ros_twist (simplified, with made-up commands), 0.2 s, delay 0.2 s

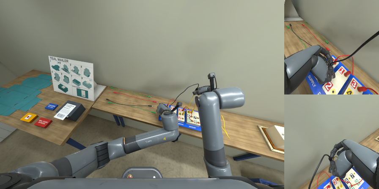R 509 -311 229, 59 40 -70, 42 -90 -16, 0, tips 14 36 108, 25 56 110, 6 46 63, -14 43 56. L 499 -180 63, 41 -60 -69, -69 -70 19, 0, tips 16 -35 106, 24 -50 105, 6 -45 63, -13 -42 57. Base. Head 0 48. Camera 126 1 622, 67 0 -74, 0 -100 0

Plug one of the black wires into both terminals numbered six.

right_twist: {linear: {x: 0.000, y: 0.000, z: 0.000}, angular: {x: 0.00, y: 0.00, z: 0.00}}
right_gripper: {position: 0.000}
right_thumb: {thumb_x: 0.000, thumb_y: 0.000, thumb_z: 0.000}
right_index: {index_x: 0.000, index_y: 0.000, index_z: 0.000}
right_middle: {middle_x: 0.000, middle_y: 0.000, middle_z: 0.000}
right_ring: {ring_x: 0.000, ring_y: 0.000, ring_z: 0.000}
left_twist: {linear: {x: 0.003, y: -0.002, z: 0.005}, angular: {x: 0.00, y: 0.00, z: 0.00}}
left_gripper: {position: 0.000}
left_thumb: {thumb_x: -0.004, thumb_y: 0.054, thumb_z: 0.018}
left_index: {index_x: 0.009, index_y: -0.064, index_z: 0.023}
left_middle: {middle_x: 0.000, middle_y: 0.008, middle_z: 0.031}
left_ring: {ring_x: -0.001, ring_y: 0.003, ring_z: 0.024}
cmd_vel: {linear: {x: 0.000, y: 0.000}, angular: {z: 0.00}}
head: {pan: 0.00, tilt: 0.00}
